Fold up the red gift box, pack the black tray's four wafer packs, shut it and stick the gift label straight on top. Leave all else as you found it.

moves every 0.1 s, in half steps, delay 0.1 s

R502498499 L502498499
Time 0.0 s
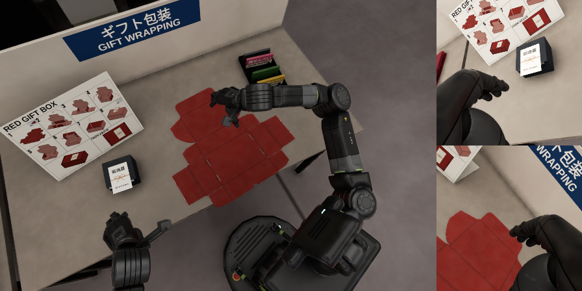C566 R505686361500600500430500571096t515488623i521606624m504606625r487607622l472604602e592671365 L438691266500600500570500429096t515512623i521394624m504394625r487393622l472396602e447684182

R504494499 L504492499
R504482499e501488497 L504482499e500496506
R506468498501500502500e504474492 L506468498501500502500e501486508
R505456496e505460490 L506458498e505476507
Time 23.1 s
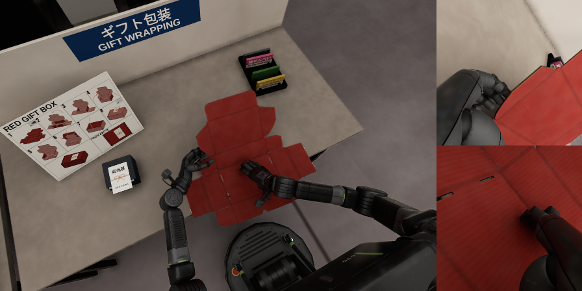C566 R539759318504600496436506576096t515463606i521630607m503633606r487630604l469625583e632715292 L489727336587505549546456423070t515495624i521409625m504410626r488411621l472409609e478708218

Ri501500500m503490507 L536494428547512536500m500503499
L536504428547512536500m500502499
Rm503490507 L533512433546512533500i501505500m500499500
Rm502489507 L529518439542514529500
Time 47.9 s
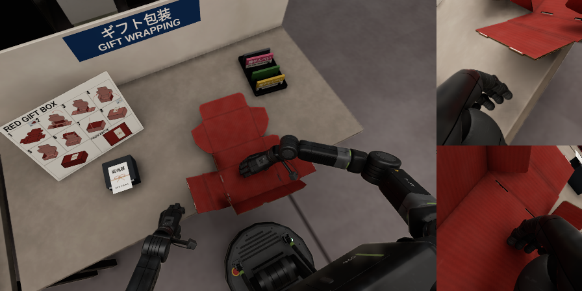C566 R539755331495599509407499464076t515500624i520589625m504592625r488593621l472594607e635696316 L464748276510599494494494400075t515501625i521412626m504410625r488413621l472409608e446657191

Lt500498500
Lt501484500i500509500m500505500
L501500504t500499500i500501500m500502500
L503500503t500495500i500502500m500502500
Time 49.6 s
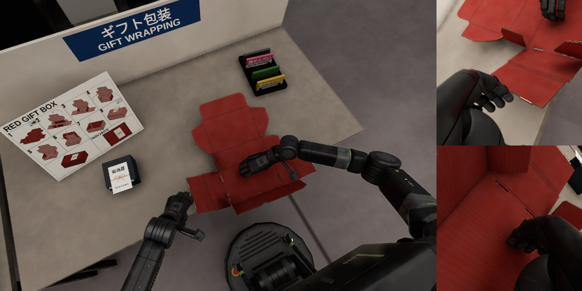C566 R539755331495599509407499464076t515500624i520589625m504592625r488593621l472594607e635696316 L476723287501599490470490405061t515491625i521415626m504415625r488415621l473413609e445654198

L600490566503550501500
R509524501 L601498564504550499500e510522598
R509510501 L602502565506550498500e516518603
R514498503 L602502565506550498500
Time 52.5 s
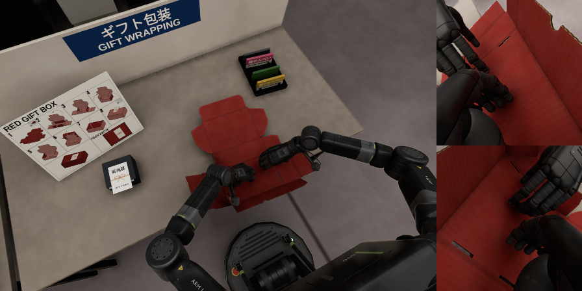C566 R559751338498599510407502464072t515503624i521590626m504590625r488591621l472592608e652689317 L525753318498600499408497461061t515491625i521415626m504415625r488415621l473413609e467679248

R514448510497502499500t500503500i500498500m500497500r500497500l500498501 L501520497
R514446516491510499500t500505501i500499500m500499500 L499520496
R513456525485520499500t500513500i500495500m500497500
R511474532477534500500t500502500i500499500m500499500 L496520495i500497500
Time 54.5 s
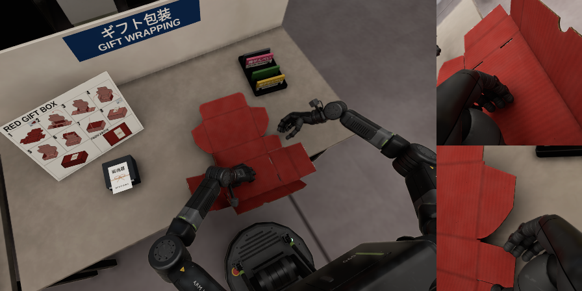C566 R572740371437557447474550583046t515516624i521577625m504578625r488578621l472580610e657685317 L525755318500600500408500461059t515491625i521417625m504416625r488415621l473413609e467682248

R482518534460560500500t501512498i500494499m500497499r500495500l500495500 Li499492500
R477518532460560500500t500503500i500497500m500496500l500498500
R477518530460558500500t500508499i500495499m500497500l500498500 Lm500494502
R482516526466552499500t499497501i500500501m500500501 Lt500500501m500493502
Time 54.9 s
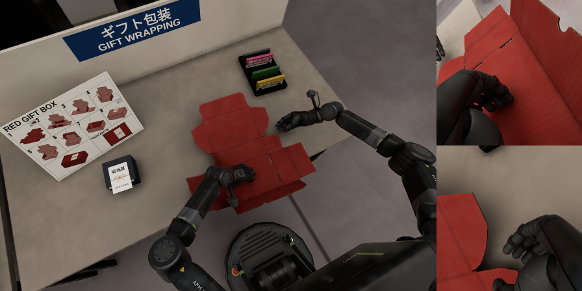C566 R568743378419544461504571571034t516524623i521572625m504574625r488574621l472576610e653685319 L525755318500600500408500461061t514492624i521416625m504416625r488415621l473413609e467682247

R484514521472540499500t500503500i500498500m500499500 Li500493500
R490510514478530499500t499496501i500501500m500499500
R493504509487520498500i500501500 Lt501499500m499493502
R496502506494510500500
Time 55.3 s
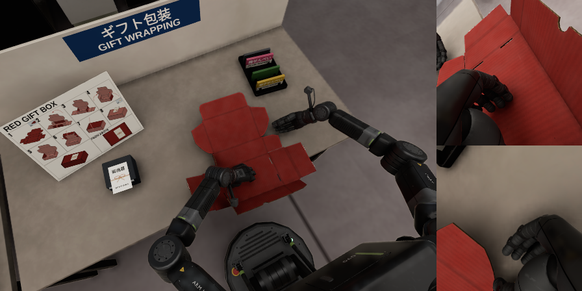C566 R564746383410538479524584549032t515525624i521571625m504573625r488573621l472575610e648686320 L525755318500600500408500461062t515492625i521414625m504416625r488415621l473413609e467682247

hold
Rt500499500 Li500496500
hold
Lm498492502
Li500497500
hold
R501500502
Li501498500
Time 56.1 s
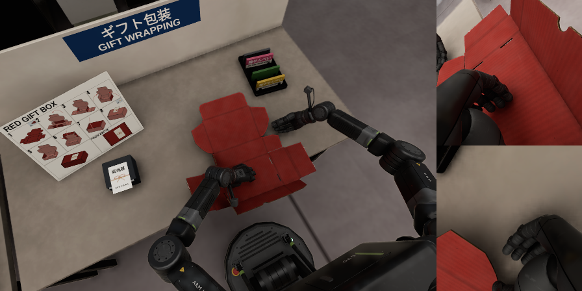C566 R564746384409537482526585546036t515521624i521572625m504573625r488573621l472575610e648686320 L525755318500600500408500461062t515491624i521414625m504416625r488415621l473413609e467682247

hold
Lt501499500
Li501499500m498491502
R490500501
R474504499
R456504495t500501500i500499500m500499500r500496500l500496500 Lt501498500
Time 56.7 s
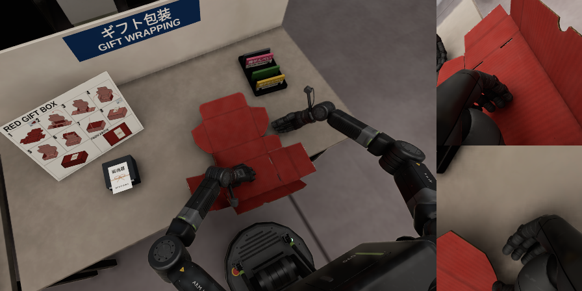C566 R563747384409537482526585546036t515521624i521572625m504573625r488573621l472575610e647687321 L525755318500600500408500461062t515492624i521414625m504416625r488415621l473413609e467682247

R444500492t501508499i500496500m500498500 Li501500500
R446496492t500502500i500498500r500499500l500500499
R456498495t500504500i500495500m500496500r500496500l500496500
R465498498t500503500i500495500m500496500l500495500 Li501501501m497490503
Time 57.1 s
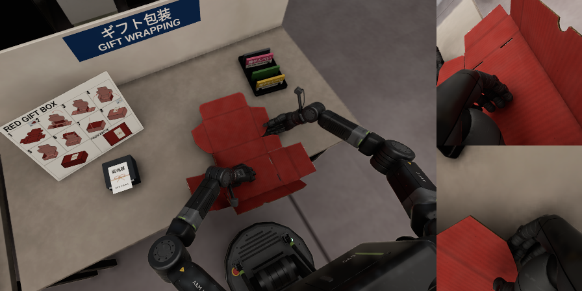C566 R553747383409537482526585546030t515525624i521570625m504571625r488570621l472572609e640688322 L525755318500600500408500461061t515491624i521414625m504416625r488415621l473413609e467682247

R469498496m500496500e477494506
R478498497t500504500i500495500m500496500r500495500l500494500
Ri501500500m500496500l500494500 Lt500501500i501501500m497489502
R498500501t500503500i500501500m500496500r500495500l500494500
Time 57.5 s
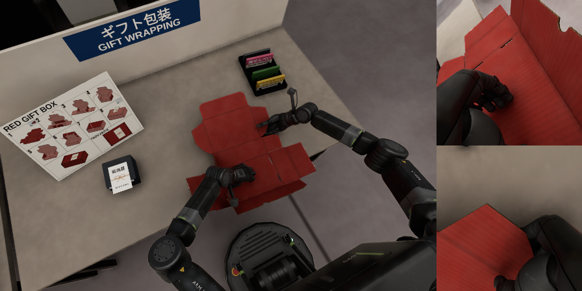C566 R546746382409537482526585546022t515529624i521564625m504566625r488565621l472566609e635687323 L525755318500600501408500461059t516490624i521414626m504416625r488415621l473413609e467682247

Rt500503500m500496500r500495500l501494500 Lt499501500
Rt500504500m500496500r500495500l501494500 Li501501500m497488502
Rm500495500r500495500l500494500 Lt499501500
Rt500504500m500495500r500495500l500495500 Li501502500
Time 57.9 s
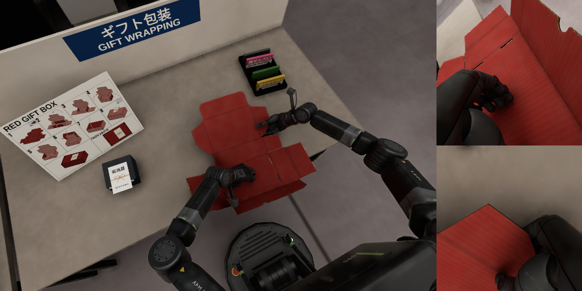C566 R546747382409537482526585546015t515533624i521565625m504560625r488558622l472557610e635687323 L525755318500600501408500461060t515490624i521415626m504417625r488415621l473413609e467682247

Rt500499500m500495500r500495500l500500499 Lt499502500m498487502
Rm500495500r500495500
Rm500495500
Rt500505499i500497500m500500499r500502500 Lt500501500i500502500m498486502
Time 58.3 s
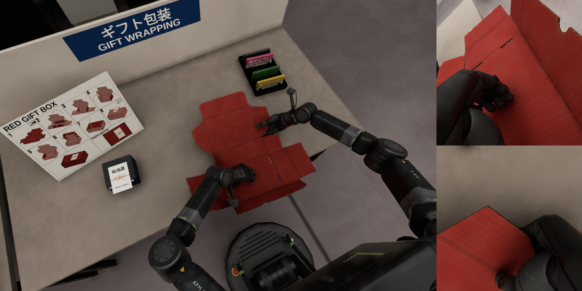C566 R546747382409537482526585546012t515533624i521565625m504554625r488552622l472557609e635687323 L525755318500600501408500461060t515491624i522415625m504417625r488415621l473413609e467682247

Rt501518495i500491498m500498498
Rt503528489i500486495m500495497
Rt503527488i499487495m500493497r500498499l501499500 Li499502500m498486502
R502498499503500501500m501490495r501493497l501498500 Lm498485502
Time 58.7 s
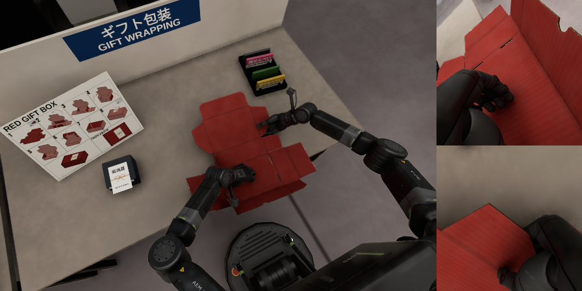C566 R546746382409537482525585546000t516540623i521556623m504554625r488555622l472558609e635687323 L525755318500600501408500461061t515491624i522415625m504416625r488415621l473413609e467682247

R505492496506500506500m501489495
R507484491515496514500t503523489i500493498l500497499
R509474484525494523500m501489495 Li500503500
R513468476534490528500t502524489m501489495
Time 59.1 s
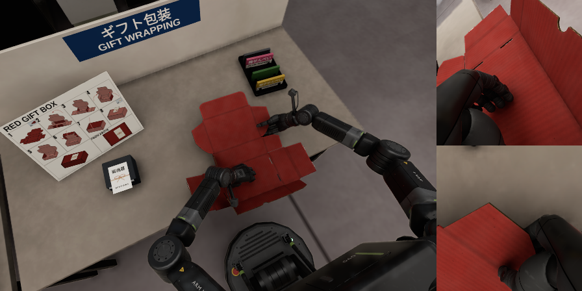C566 R546745381407534483521583552000t516541623i520555623m504553625r488553621l473556609e639688321 L525755318500600501408500461061t515491624i521415625m504416625r488415621l473413609e467682247

R513464470539488533500
R515464465543484536500i500492497m500488494 Lm498485501
R516466462543482536500
R517470458546484533500 Lt501500500i499502500m498484501
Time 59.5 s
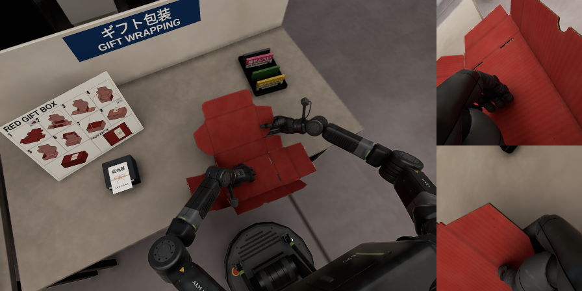C566 R549736375403514480494565576000t516542623i521555623m505553625r488553621l473555608e652697310 L525755318500600501408500461062t515492624i521415625m504415625r488415621l473413609e467682247

R517472453551488529500 Lm498487502
R518476449553490523500 Li499502500m499489502
R518480449550494522500t501524488m499487493r500496498l500501501
R517486453545496520500 Lt500499500m500491502
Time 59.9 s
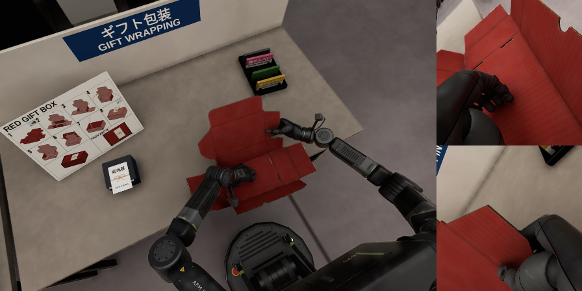C566 R552729365403504475478531593000t517542623i521555623m505553625r488552621l473555608e652710292 L525755318500600501408500461063t515492624i521416625m503412625r488415621l473413609e468682247

R516492460538498516500
R511500471527500510500 Lm500492503
R507508483515500505500m504487493l500499500 Lt500499501m500493503
R504510492 Lm500494503
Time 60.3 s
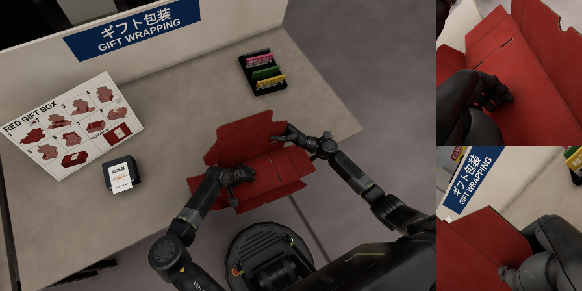C566 R555727359403500475475506597000t516542623i521555623m501552625r488551621l473556609e648716282 L525755318500600501408500461063t515492624i521416625m504411625r488415621l473413609e468682247

Li500499500
R501510497500500500500 Lm500495501
Lt500494499i500502500m500501500
R501510497t501524488m504486493r500498499l500499500 Lt500487499i500506500m500504500
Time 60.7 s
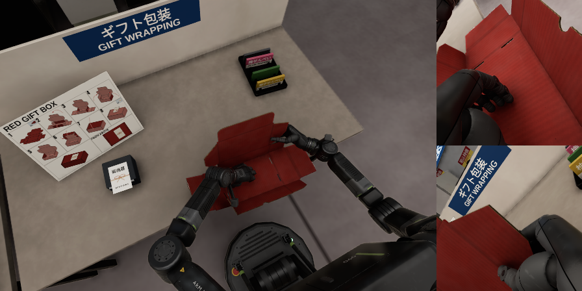C566 R555727358403499476476502597000t516542623i521555623m501552624r488551621l473555609e646718280 L525755318500600501408500461062t515491625i521416625m504412625r488415621l473413609e468681248

Lt501479497i500511499m500506499
L498512494t501484498i500507500m500507500
L495498493t500494499i500504500
L494474494t499513502i501500501m500502501r500503500l500502500
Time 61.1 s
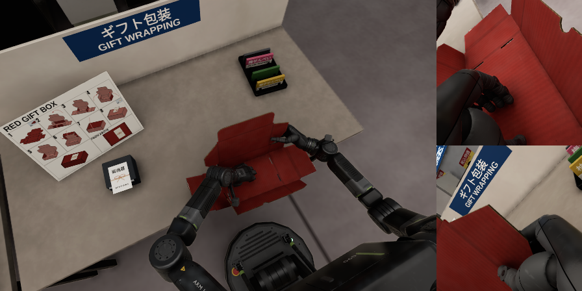C566 R555727358403499476476502597000t516542623i521555623m501551625r487551621l473554609e646718280 L526755318499600500408500461042t516475623i520419625m504417625r488415621l473413609e468681248

R502510495t500524488m504486491l500499500 L497446497t499517501i501494500m500497500r500500501l500499500
L500426500t500511501i500496500m500498500r500501500l499500500e478460504
L501420497t500508500i500495500m500495500r500496500l500497500e477456502
L499428496t500504500r500497500e480462499
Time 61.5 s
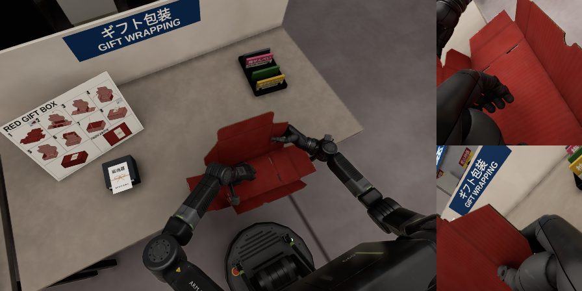C566 R555727358403499476476502597000t516542623i521555623m503552624r487551621l473553609e646718280 L525744318498600499408498461058t515490624i521416625m504417625r488416622l472413609e463674248

L492442494500498500500t500508500i500492500m500492500r500492500l501496499
L480448486498494501500t500512500i500488500m500488500r500488500l500493498
L464436477498488501500t500516499i500486500m500485500r500488500l500489496
Rt498524489l500499500 L443436461498476501500t500516497i500484497m500483499r500486498l499486493
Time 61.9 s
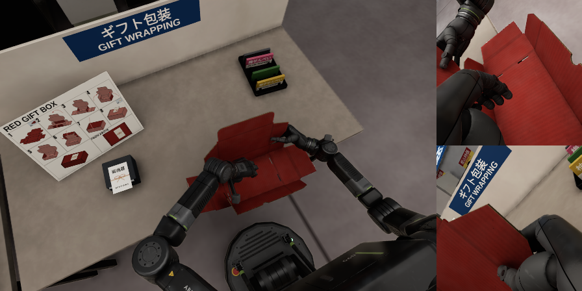C566 R555727358403499476476502597000t517542623i521555623m504552624r487551621l473553609e646718280 L522731316497600499409497459082t515501625i521404626m504405625r488404622l473406607e458667244

L422452443496458501500t500517494i500485494m500483495r500484496l499485491
L409472431494442502500t500513494i500487494r500486495e449460393
L405486426492434503500t500507496i500489494l500493495
L405494424492430503500l500497497
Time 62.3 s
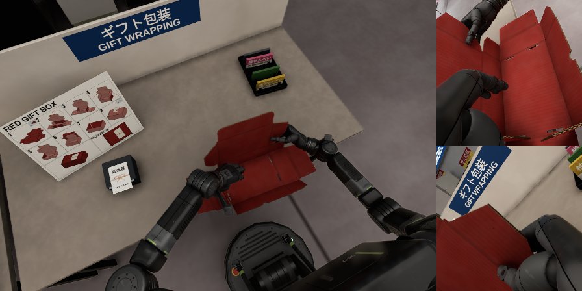C566 R555727358403499476476502597000t516542623i521555623m504552625r487551621l473552609e646717280 L505722303497600495428494431096t515521619i521389622m504386621r488386618l472390598e447659222

L402498422492430503500i500495497
L399502426494434500500
L395510431500442494500l499497498
L398522441506454492500
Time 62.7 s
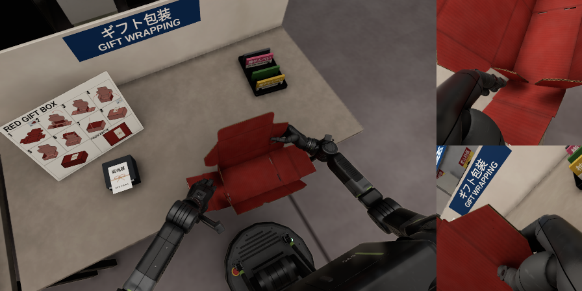C566 R555727358403499476476502597000t516542623i521555623m504552625r487551621l473552609e646718280 L486722289499600490465491407096t515521618i521387621m504385621r488384617l472390598e445655203

L403536448511462490500
L427554462509474490500l500499499
R501510497t497524488m502484491r501498500 L466574482505486496500
L500582500502496499500
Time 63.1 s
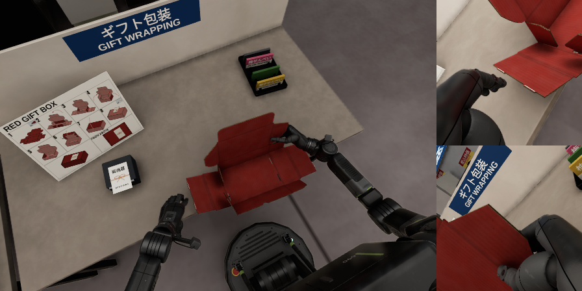C566 R555727358403499476476502597000t516542623i521555623m504552625r487551621l473552609e646718280 L466732278510600498493499400096t515521618i521387621m504385621r488384617l472388597e447653185

L522578509
L534556513504500499500
Ri499493498m502483490 L548530515512498498500
L548508515520498497500
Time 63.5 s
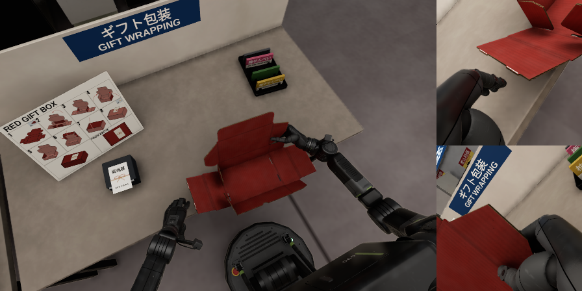C566 R555727358403499476476502597000t516542623i521555624m503552625r488551621l473552609e646718280 L470746279510599499494500400096t515521618i521387621m504385621r488384617l472389598e447659190

L546500511528498496500
Ri500492497m500484490 L541496507530496496500i501496497e515532471
L545480507528498494500i501495496e515526469
L550460516525498498500i501494495
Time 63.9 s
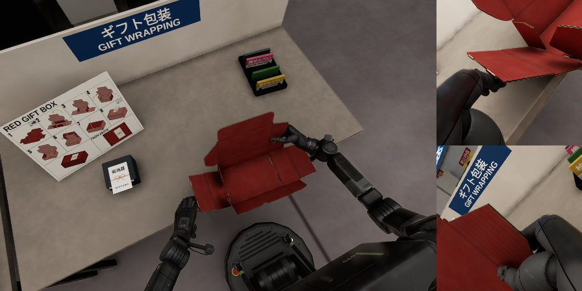C566 R555727358403499476476502597000t516542623i521555624m505552625r488551621l473552609e646718280 L480746282514597520497521402096t515521618i521387621m504385621r488384617l472389598e450666185

R503508490504498501500 L555454523521498499500i501494494
R507508483511498502500 L557462524519496500500i501496494
R507508478514500503500 L557470524519496500500i500499497
R507508478514500503500 L557478522518496502500
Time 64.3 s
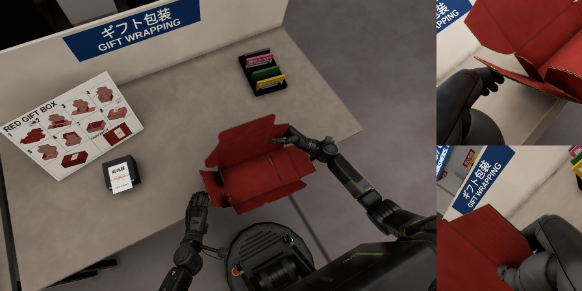C566 R556727356403499475475496597000t516542623i521555624m505552625r488551621l473552609e645719277 L492738287514593535500535406096t515521618i522381615m504385621r488384617l472389598e454674181

R505508483510498503500 L555484523516496503500i500502501
R500510489503498501500 L557486524514496503500i503502502
Rt496522489r500498499 L555490523510496505500i504501502
L548494521508494506500i504500502e526548518
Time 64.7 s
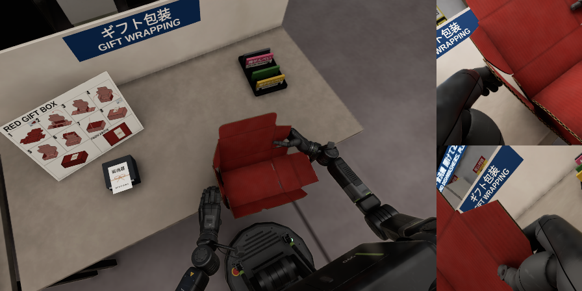C566 R557728354403499476476490597000t517542623i521557624m505551624r488549621l473552609e644720275 L502734292511588546503546411096t515521618i519387617m504385621r488384617l472389597e460686182

L545496518506494506500i504497501e525544521
L541500515502496506500i505495499e526542520
L541504515500496506500i505495499e531544521
L541506515500494506500i505494498e533544522
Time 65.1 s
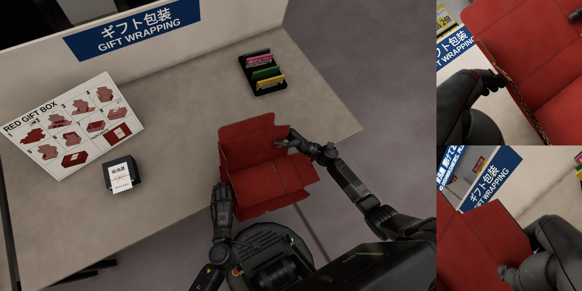C566 R557728354403499476476491597000t517542623i521557624m505551624r488548620l473552609e644720275 L509734295506587550506549413096t515521618i520388620m504385621r488384617l472389597e465693184

L541510513498492507500
L539514509498492507500t500498501i503500500m500502501r500502501l500503502
L535516509499494509500i501501501m500501500r500504503
L527514510498498507500t500489504i500507503m500503501r500506504l500503502
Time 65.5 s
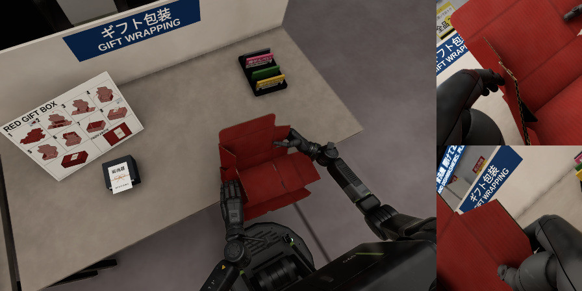C566 R557728354403499475476490597000t517542623i521557624m505551624r488548620l473552609e644720275 L517735297499586550510550414096t515521618i521385619m504386621r488385617l472390598e473703188

L515510512t501477506i500513504m500506501
L504506511499504503500t502464505i500520505m500511502l499499500
L498504507t502471503i500517505r500502501l499499500
Lt502476502
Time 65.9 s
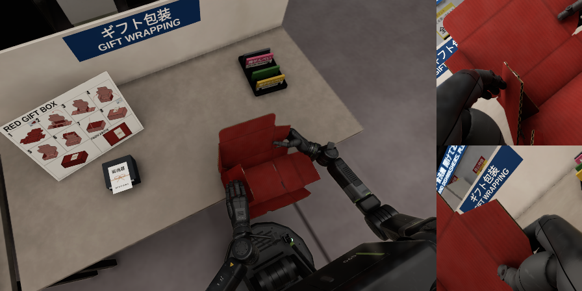C566 R557728354403499475476490597000t517542623i521557624m505551624r488548620l473552609e643720275 L520737299495586550510551414096t513506623i520394622m504393622r488391621l473395602e477706190

Lt501489502i501510504m500504503
Lt500499503i501508504m500505503r500510500l500507504
Rt494523489i500490496 Lt500507502i501505503m500503502
Lt500503499i501508500m500506500r500509500l500507503
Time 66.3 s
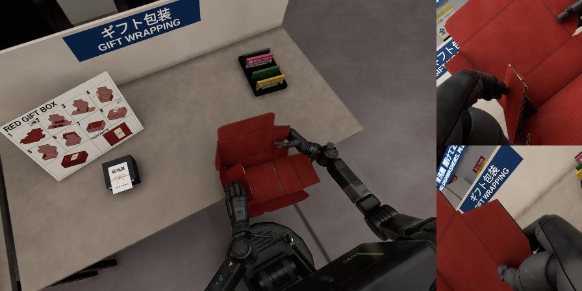C566 R557728354403499475476491597000t517542623i521557624m505551624r488548620l473552609e643720275 L520736299495586551509551414074t515489626i520401626m504400625r488395621l472397603e476706190

L498504507498504501500t500503499i501506500r500508500l500507503
L495504510t500502499m500503500l500504502
L493502511498506501500t499505499i501501500m500498500r500501501l500501501
L493502511498506501500t499507499i501498500m500496500r500495500l500496498
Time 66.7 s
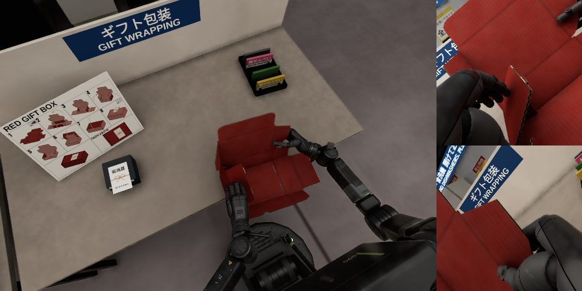C566 R557728354403499475476491597000t516542623i521557624m505551624r488548620l473552609e643720275 L520736300496586551508551414076t516496626i520404626m504406625r488407621l472406607e476706191

L496504512498506501500t499508499i501496500m500495500r500493500l500494497
L496504512496506501500t499503499i501498500m500501500r500499500l500498499
L496504512496508501500t500494500i501503500m500504500r500506500l500502501
L497502514496508499500t500481501i501509501m500507500
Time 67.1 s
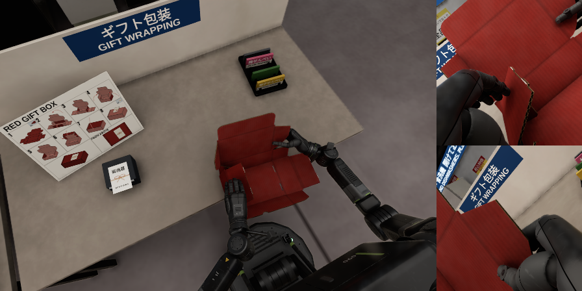C566 R557728354403499475476491597000t516542623i521557624m505551624r488548620l473552609e643720275 L519736302497586550505550414087t515504625i520403626m504402625r488402622l473404607e474705193

L496502512496508499500t501471500i500514501m500508500
L498502511496508499500t501469499i500516501m500507500
L500504506492512501500
L503504503485516501500t503480496i501515498m500508499r500502500l500502501
